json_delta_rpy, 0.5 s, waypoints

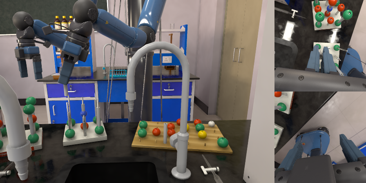R 487 -251 1002, 0 0 -100, -10 -99 0, 94. L 593 43 1021, 20 -31 -93, -83 -55 0, 11. Base. Camera 1067 521 1135, -88 -40 -24, -41 91 -1

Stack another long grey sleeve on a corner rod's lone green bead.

{"right": {"position": {"x": 0.0, "y": 0.1, "z": 0.0}}, "left": {"position": {"x": -0.3, "y": -0.1, "z": -58.5}, "rotation": {"roll": 0.1, "pitch": -0.1, "yaw": 0.0}, "grip": 0.08}, "base": {"forward": 0.1, "left": -0.2, "turn_left": 0.0}}
